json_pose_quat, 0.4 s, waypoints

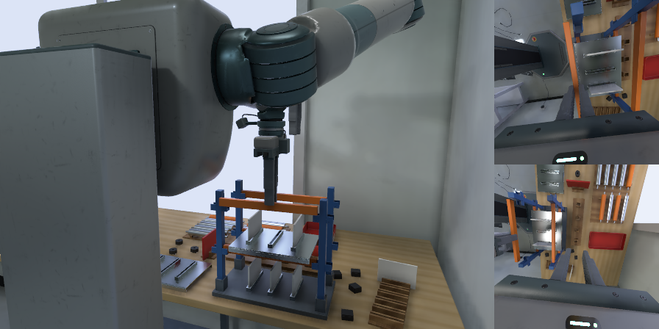R 625 -138 1269, -1 0 -100, 100 -7 -1, 29. L 349 -143 1110, 0 0 -100, 100 -1 0, 12. Base. Camera -447 -387 1342, 92 36 -17, 36 -93 0
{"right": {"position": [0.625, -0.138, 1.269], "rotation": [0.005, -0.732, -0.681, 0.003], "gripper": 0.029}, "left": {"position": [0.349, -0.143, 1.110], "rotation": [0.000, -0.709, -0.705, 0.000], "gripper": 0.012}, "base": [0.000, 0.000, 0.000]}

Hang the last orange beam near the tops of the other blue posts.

{"right": {"rotation": [0.004, -0.732, -0.681, 0.003]}, "left": {"position": [0.357, -0.144, 1.110], "rotation": [0.000, -0.706, -0.708, -0.004], "gripper": 0.000}, "base": [0.000, 0.000, 0.001]}
